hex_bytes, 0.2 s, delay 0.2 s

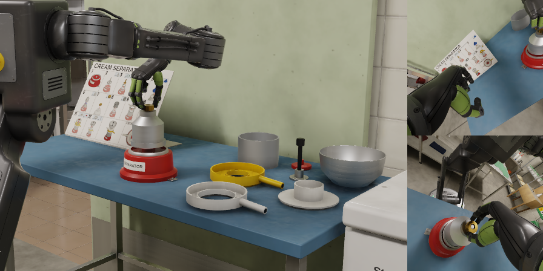R -158 312 1781, -1 100 0, -82 -1 -57, 29, tips 15 24 125, 24 69 126, 6 67 125, -10 40 66, -21 39 59. L -469 211 1917, 0 100 -2, -72 -1 -70, 25, tips 16 -19 106, 17 -74 107, 7 -43 74, -10 -40 66, -21 -40 59. Base. Camera 524, 0 22 98, 100 -1 0

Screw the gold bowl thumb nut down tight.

8037FF80A80E80A9A3DEC7FF8497EC7FA7EA7F98007E17FC8017FF7DD7FD8017DA7FE7FC802800800800BCD800800800800800800800800800800800800800800800800800800
